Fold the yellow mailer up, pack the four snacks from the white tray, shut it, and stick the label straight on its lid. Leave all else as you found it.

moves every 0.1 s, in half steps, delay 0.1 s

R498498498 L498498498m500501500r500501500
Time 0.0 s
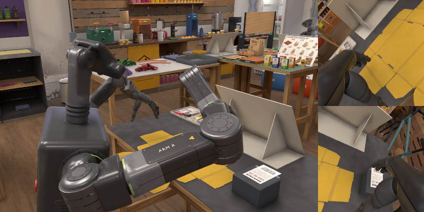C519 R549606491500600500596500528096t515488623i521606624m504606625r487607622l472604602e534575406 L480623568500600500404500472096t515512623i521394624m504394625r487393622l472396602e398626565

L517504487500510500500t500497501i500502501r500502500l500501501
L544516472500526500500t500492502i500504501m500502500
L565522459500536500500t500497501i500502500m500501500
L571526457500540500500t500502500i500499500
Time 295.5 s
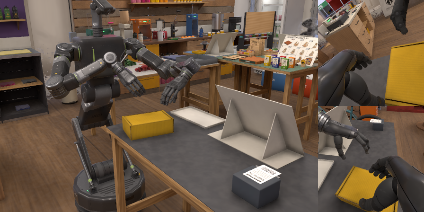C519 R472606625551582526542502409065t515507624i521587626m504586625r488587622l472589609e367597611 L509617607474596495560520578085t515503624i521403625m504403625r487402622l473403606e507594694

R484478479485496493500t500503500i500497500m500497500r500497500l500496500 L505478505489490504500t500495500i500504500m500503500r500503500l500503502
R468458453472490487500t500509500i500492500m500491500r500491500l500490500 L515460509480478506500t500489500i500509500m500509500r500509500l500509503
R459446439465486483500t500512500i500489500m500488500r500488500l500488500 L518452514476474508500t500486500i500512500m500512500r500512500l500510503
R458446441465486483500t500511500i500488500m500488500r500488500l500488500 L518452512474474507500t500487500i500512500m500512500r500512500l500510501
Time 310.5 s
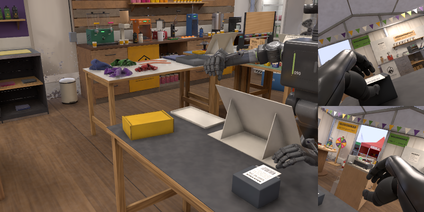C519 R563575570489564424454429447024t515527625i521566626m504566625r488567622l473569609e587584694 L606639489412547495544585529029t515475625i521431625m504431626r487430622l473428609e717642547

hold
hold
hold
L491504494e491496492
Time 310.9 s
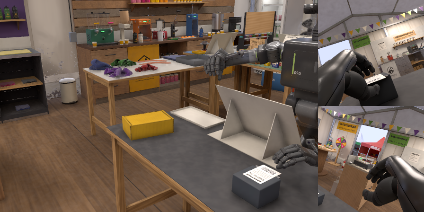C519 R563575570489564424454429447024t515527625i521566626m504566625r488567622l473569609e587584694 L606639488412547495544585529029t515475625i521431625m504431626r487430622l473428609e717642546

L482510486e485492483
L477512483e477492483
L475508483
L475504483
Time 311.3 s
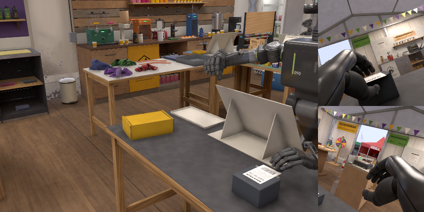C519 R563575569489564424454429447024t515527625i521566626m504566625r488567622l473569609e587584694 L602641486412547495544585529029t515475625i521431625m504431626r487430622l473428609e714641544

L477502483
L486500489
hold
hold
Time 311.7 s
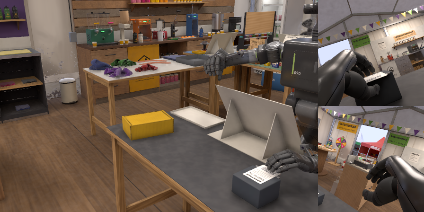C519 R562575569489564424454429447024t515527625i521566626m504566625r488567622l473569609e586584694 L598642483412547495544585529029t515475625i521431625m504431626r487430622l473428609e708639542

Lt500496500i500502500m500503500r500503500l500502500
Lt500494500i500504500m500506500r500505500l500505500
Li500504500r500506500
Lt500495500i500504500m500506500r500506500l500505500
Lt500496500i500504500m500506500r500506500l500505500
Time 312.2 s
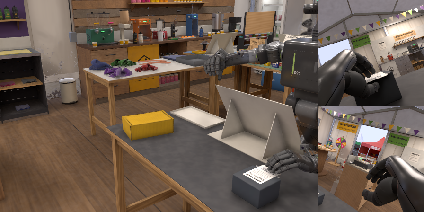C519 R562575570489564424454429447024t515527625i521566626m504566625r488567622l473569609e586584694 L598642483412547495544585529019t515470625i521435625m504436626r487436622l473433609e708639542

Lt500496500i500504500m500506500r500506500l500505500
Lt500495500i500504500m500506500r500506500l500505500
Lt500495500i500504500m500506500r500503500l500505500
Lt500495500i500505500m500506499r500501499l500505500
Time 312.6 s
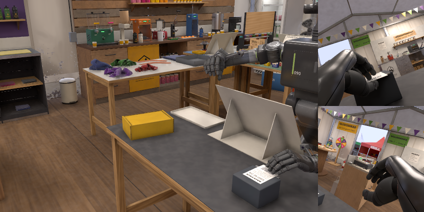C519 R563575570489564424454429447024t515527625i521566626m504566625r488567622l473569609e586584694 L598642483412547495543585529009t515465625i521440625m504443626r487441623l473439609e708639542

Lt500494500i500505500m500501499l500505500
Lt500499499i500505500l500506500
Li500505500
Lt500499499m500503499
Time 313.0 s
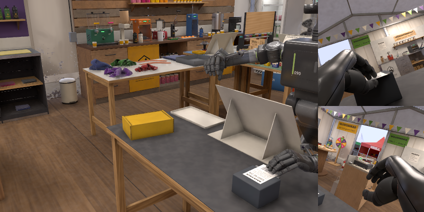C519 R563575570489564424454429447024t515527625i521566626m504566625r488567622l473569609e586584694 L598642483412547494543585529004t515463625i521445625m504442626r487441622l473446610e708639542

Lt500491498i500501499m500503499
Lt501487497i500502498m500504498
Lt501485496i500504498m500506498r500502500l500502499
Lm501507497r501503499l501502499
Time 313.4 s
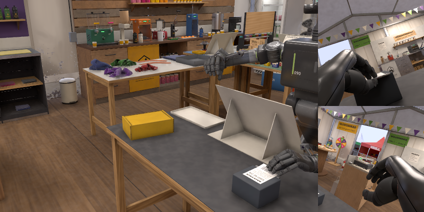C519 R563575570489564424454429447024t515527625i521566626m504566625r488567622l473569609e586584694 L598641483412547494543585529000t516459624i521446625m504442626r487441622l472447610e708639542

Lt500490497i499506498
hold
Ll501500500
hold
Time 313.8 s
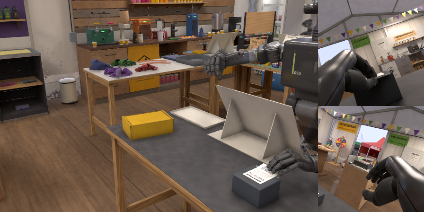C519 R563575570489564424454429447024t515527625i521566626m504566625r488567622l473569609e586584694 L598641483412547494543586529000t516458624i521447625m504443626r488442622l472448609e708639542

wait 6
Lr500502499l502500500
L500498500
L496482497
L494464497500500500500
L491450494500500502500
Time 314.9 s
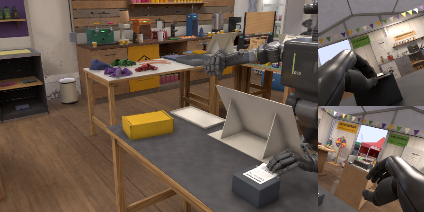C519 R563575570489564424454429447024t515527625i521566626m504566625r488567622l473569609e586584694 L598640483412547495544585529000t516458624i521447625m504444626r488442621l473447609e708639541

L491448492497500504500t500494498i500505498m500502499r500499501l499500500
L491448492497500504500
L491448492497500504500
L489448492497500506500r500501500
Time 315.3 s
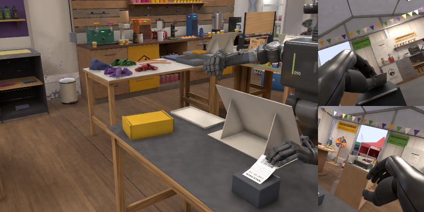C519 R562575569489564424454429447024t515527625i521566626m504566625r488567622l473569609e586584694 L595631481411545494542586528000t515458624i521446625m504446625r488442621l473447609e708637537

L489450494e494486477
L493450495497500504500e503484472
L497448495
L498446498500500502500
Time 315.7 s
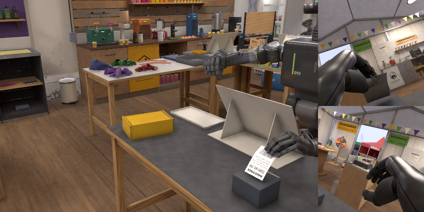C519 R562575569489564424454429447024t515527625i521566626m504566625r488567622l473569609e586584694 L593620480410543493540588526000t515458624i521446625m504446625r488443621l472447609e707634532

L500450500
L502466500
hold
hold
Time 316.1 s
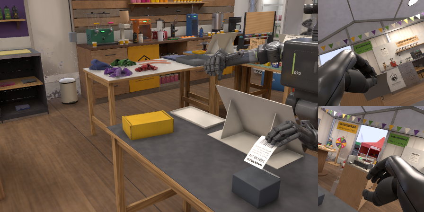C519 R563575569489564424454429447024t515527625i521566626m504566625r488567622l473569609e587584694 L592611479410542493539588526000t515458624i521446625m504446625r488443621l472447609e710631526

hold
L502458500
L502418500
L504392501e519448434
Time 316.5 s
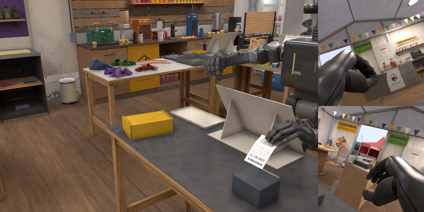C519 R562575569490564424454429447024t515527625i521566626m504566625r488567622l473569609e587584694 L592609479410543493540588526000t515458624i521446625m504446625r488443621l472447609e711630524

L503396505e490470470
L500396508
L502396513
L504400523500498500500
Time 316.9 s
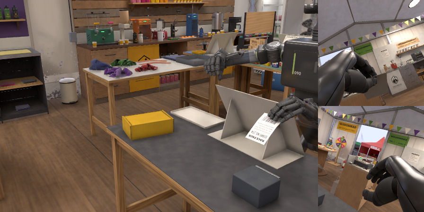C519 R563575569489564424454429447024t515527625i521566626m504566625r488567622l473569609e587584694 L592588480410542493539588526000t515458624i521446625m504446625r488443621l472447609e710622516

L504404533
L504406544
L504416545
L504448531
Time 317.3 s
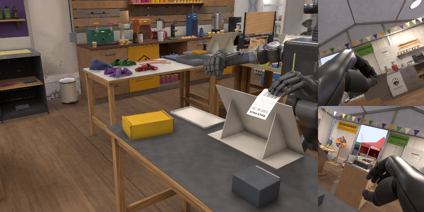C519 R563575569489564424454429447024t515527625i521566626m504566625r488567622l473569609e587584694 L593568486410542492539588526000t515458624i521446625m504446625r488443621l472447609e700620517

L502478513
hold
hold
Lt501494498
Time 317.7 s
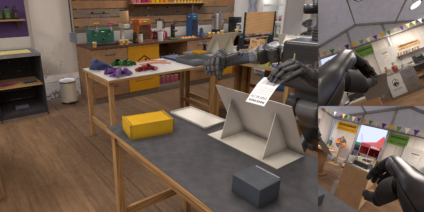C519 R562575570489564424454429447024t515527625i521566626m504566625r488567622l473569609e587584694 L593561490410542492539588526000t515458624i521446625m504446625r488443621l472447609e696619517

hold
hold
L504498503
hold
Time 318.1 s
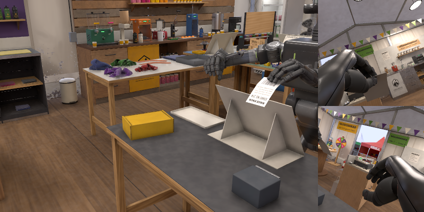C519 R563575569489564424454429447024t515527625i521566626m504566625r488567622l473569609e587584694 L593561490410542492539588526000t515458624i521446625m504446625r488443621l472447609e696619517

hold
hold
B500499501
B498494502
L502498502 B496488504
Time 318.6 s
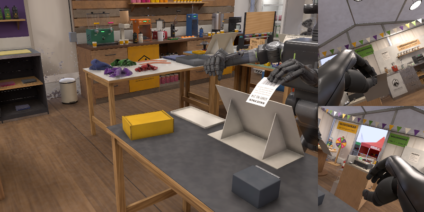C519 R563575569490564424454429447024t515527625i521566626m504566625r488567622l473569609e586584694 L593561490410542492539588526000t515458624i521446625m504446625r488443621l472447609e696619518

B494482507
B492476510
B490470512
B488465513
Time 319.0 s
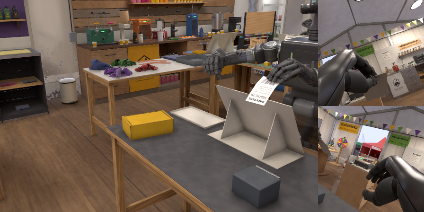C519 R562575574491564424455429446024t515527625i521566626m504566625r488567622l473569609e583583700 L594561495410542491539588527000t515458624i521446625m504446625r488443621l472447609e696619525

B486460515
B485454518
B484450520
B482446521
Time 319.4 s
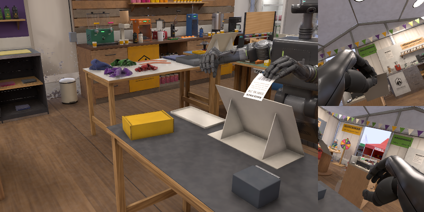C519 R559575585495564423458429444024t515527625i521566626m504566625r488567622l473569609e574584712 L595561508410542486537588529000t515458624i521446625m504446625r488443621l472447609e695619543

B481442522
B481439523
B480437524
B479436525
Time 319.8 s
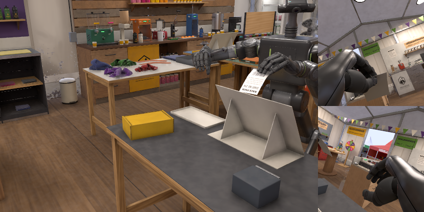C519 R554575602500564423461429441024t515527625i521566626m504566625r488567622l473569609e560584729 L595561527411542480535588531000t515458624i521446625m504446625r488443621l472447609e693619569

B479433526
B479432526
B478432526
B478432527
